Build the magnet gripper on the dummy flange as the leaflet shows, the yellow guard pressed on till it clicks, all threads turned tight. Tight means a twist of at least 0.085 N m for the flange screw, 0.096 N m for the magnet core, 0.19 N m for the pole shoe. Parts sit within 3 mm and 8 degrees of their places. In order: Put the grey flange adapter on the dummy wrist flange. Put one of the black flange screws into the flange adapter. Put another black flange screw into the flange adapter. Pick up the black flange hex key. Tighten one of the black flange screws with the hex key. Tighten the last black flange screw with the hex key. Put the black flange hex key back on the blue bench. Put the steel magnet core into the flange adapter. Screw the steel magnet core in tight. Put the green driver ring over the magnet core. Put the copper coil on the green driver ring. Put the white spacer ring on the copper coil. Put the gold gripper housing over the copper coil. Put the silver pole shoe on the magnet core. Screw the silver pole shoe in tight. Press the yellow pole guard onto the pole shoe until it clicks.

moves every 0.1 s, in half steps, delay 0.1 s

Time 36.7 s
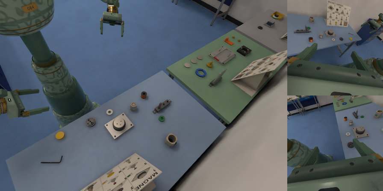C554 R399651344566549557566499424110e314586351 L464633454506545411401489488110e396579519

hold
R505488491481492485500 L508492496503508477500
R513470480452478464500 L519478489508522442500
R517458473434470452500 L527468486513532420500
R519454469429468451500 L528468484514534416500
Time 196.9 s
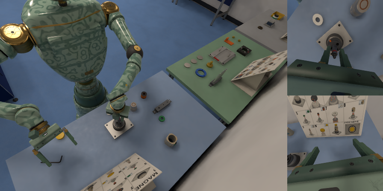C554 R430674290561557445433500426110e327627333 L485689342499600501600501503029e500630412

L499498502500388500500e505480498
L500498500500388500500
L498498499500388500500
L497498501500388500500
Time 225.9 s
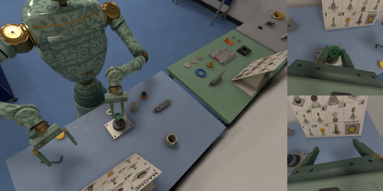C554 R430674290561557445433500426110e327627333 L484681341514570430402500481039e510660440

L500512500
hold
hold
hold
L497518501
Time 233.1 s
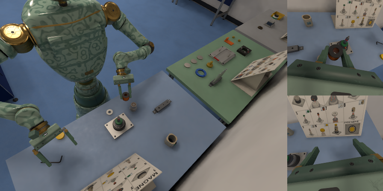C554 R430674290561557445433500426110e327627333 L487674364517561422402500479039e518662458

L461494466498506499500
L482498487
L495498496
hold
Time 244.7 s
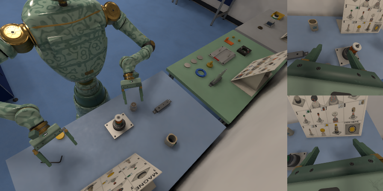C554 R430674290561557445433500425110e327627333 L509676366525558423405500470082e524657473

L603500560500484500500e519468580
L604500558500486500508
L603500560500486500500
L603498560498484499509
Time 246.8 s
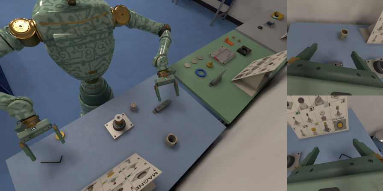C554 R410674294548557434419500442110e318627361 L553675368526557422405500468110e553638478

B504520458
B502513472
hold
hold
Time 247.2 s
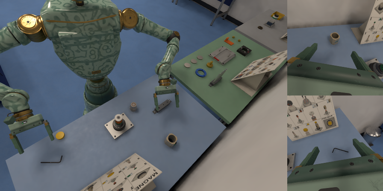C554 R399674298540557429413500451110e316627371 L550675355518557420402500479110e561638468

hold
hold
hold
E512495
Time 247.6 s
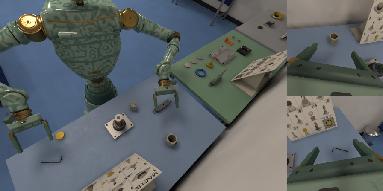C554 R399674298540557429413500451110e316627371 L550675355518557420402500478110e561638468

E539485
E571473
E594465
E598463
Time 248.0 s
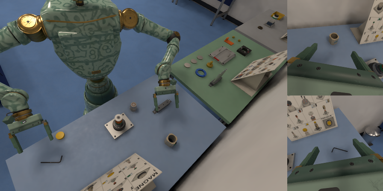C554 R399674298540557429413500451110e316627371 L550675356518557420402500478110e561638468

E580470
E549481
hold
hold
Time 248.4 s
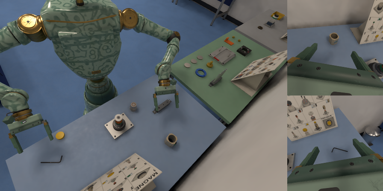C554 R399674298540557429413500451110e316627371 L550675356518557420402500478110e561638468

hold
hold
hold
hold
L502504489500492500500
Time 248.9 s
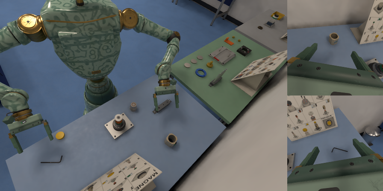C554 R399674298540557429413500451110e316627371 L550675356518557420402500478110e561638468

L505514473500482500500
L510526450497468501500
L514534433497456501500
L515540424498450499500
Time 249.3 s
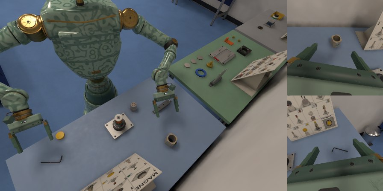C554 R399674298540557429413500451110e316627371 L553681345535557425409500458110e555650455

L514542421498446499500
L511542426498446499500
L508536432499452497500
L503528450499464497500
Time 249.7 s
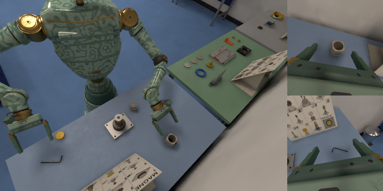C554 R399674298540557429413500451110e316627371 L556690328561556444432500427110e537661429

L500518469498476499500
L499508487498488499500
L499500497
hold
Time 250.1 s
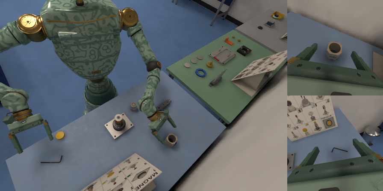C554 R399674298540557429413500451110e316627371 L556692324567555450441500420110e531661422

hold
hold
L508508495500500500489
L516520489500500500466
L524534480
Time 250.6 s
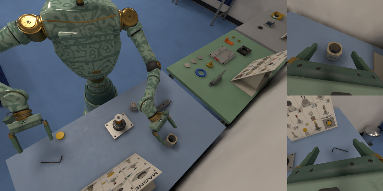C554 R399674298540557429413500451110e316627371 L558694323568555450441500419110e530661421

L529542476
L522540483
L513532491500502500500
L504516498
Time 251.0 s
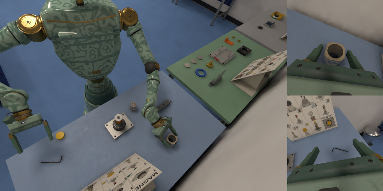C554 R399674297540557429413500451110e316627371 L563703319568555450441500419076e527659417

L500504500
hold
L499500502500500500460
L499500502500500500460
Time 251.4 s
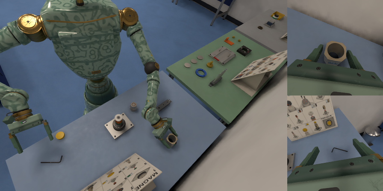C554 R399674298540557429413500451110e316627371 L563704319567555450440500420076e527659417

L500498500500500500460
L500498500500500500460
L500498500500500500490
L499498502500500500490
L499498502500500500490
hold
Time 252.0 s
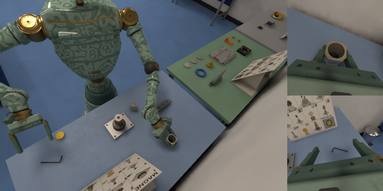C554 R399674298540557429413500451110e316627371 L563704319567555450440500420054e527659417

L502498501
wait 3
L494470501
L486438503
L465416506498504499500
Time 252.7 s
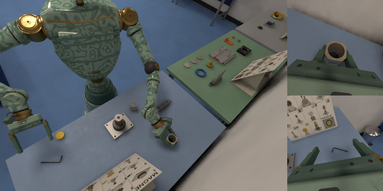C554 R399674297540557429413500451110e316627371 L563700319567555450440500420054e529659418

L441406510498506499500
L423408513500506500500
L413418514500506500500
L405430516500506500500
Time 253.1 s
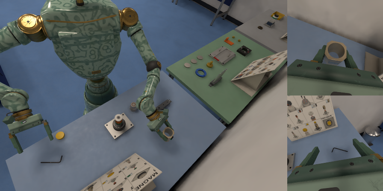C554 R399674298541557429413500451110e316627371 L549681321565555447436500423054e529660419

L397440518500506500500
L392450517500506500500
L387458518500506500500
L384466519500506500500
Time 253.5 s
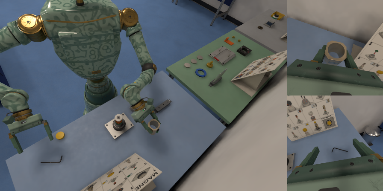C554 R399674298540557429413500451110e316627371 L526669325562555443432500426054e518665416

L383476521500506500500
L381482520498506499500
L378486520498508499500e423514487
L380492519500508500500
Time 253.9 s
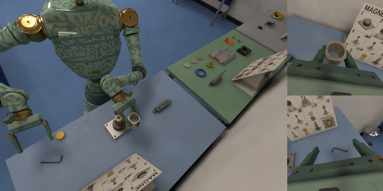C554 R399674298540557429413500451110e316627371 L500665329559554440429500430054e502669413

L381500520500506500500
L383510521500506500500
L388516520500508500500
L415516515
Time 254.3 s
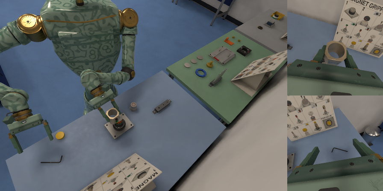C554 R399674297540557429413500451110e316627371 L474666333556554437425500434054e485672413

L444512510499504502500
L473508505
hold
hold
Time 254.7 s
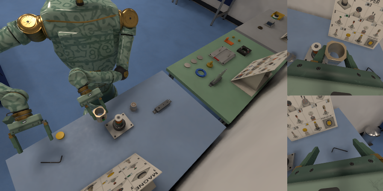C554 R399674298540557429413500451110e316627371 L464669335554554436423500436054e480672414

hold
hold
L512498503
L527498505
L549498509
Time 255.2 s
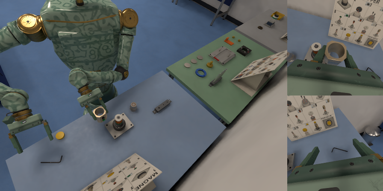C554 R399674297541557429413500451110e316627371 L466669335554555436423500436054e482673414

L564496512501500498500
L570498513e559510511
L568498512501502498500e560506514
L553498510e544504513
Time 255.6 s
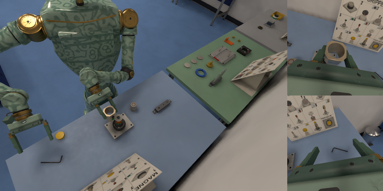C554 R399674298541557429413500451110e316627371 L479669337554554436423501436054e494675417

L535500508
L516518505
L504534500
L500534500
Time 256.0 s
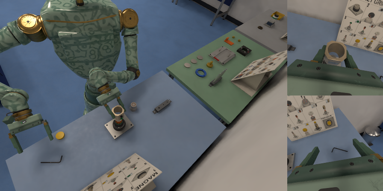C554 R399674298541557429413500451110e316627371 L486671339553555435423501437054e500676420

L501524503
hold
L499510502
hold
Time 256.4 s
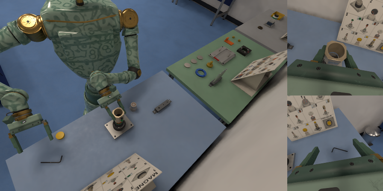C554 R399674298541557429413500451110e316627371 L486675339554554435423501437054e501676421

hold
L499502502
L499496502
hold
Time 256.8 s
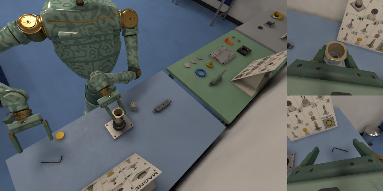C554 R399674298541557429413500451110e316627371 L486675339554554435423501437054e500676421

L498496503
L498498503
L498502503
L499506502
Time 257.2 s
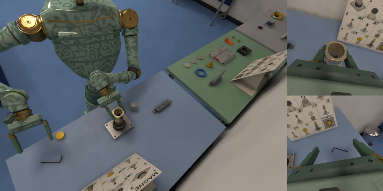C554 R399674298541557429413500451110e316627371 L486675339553555436423501437054e500677421

L500506500
L502504501
hold
L499498502
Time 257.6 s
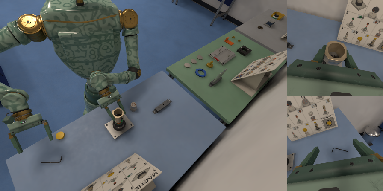C554 R399674298540557429413500451110e316627371 L486676339553555436423501437054e501677421

hold
L499500502
L502518501
L502536501
L499544502
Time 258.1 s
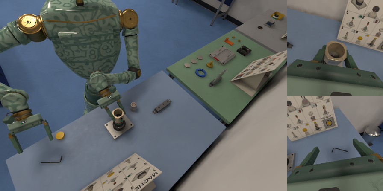C554 R399674298540557429413500451110e316627371 L486679339554555436423501437054e502677422

L497544501
L499534502
L501522503
L499512502
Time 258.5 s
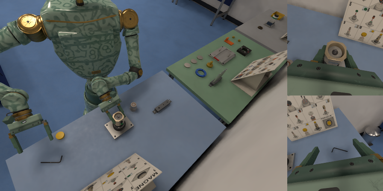C554 R399674298540557429413500451110e316627371 L486688339554555436423501437054e504678424

hold
hold
hold
L499500502
L499504502
